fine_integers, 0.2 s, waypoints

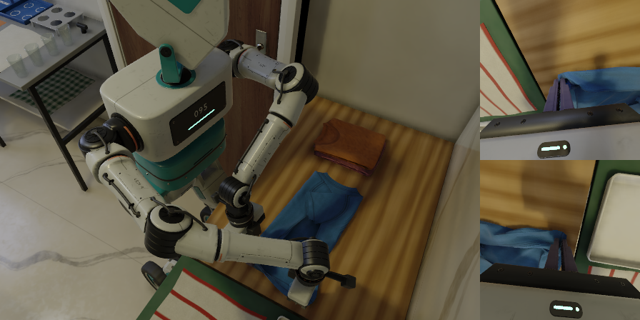R 587 -111 20, -2 9 -100, 18 -98 -9, 7. L 422 -121 20, 25 -5 -97, -7 99 -7, 4. Base. Camera 706 -500 1013, -42 49 -77, 77 64 -1
58687,-11110,2044,-30430,-2721,142,729,42154,-12053,2002,-1151,28847,-903,364,0,0,0

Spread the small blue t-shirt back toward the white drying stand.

58681,-10973,2052,-30430,-2726,144,497,42160,-12062,1821,-1166,28861,-906,474,2,2,3
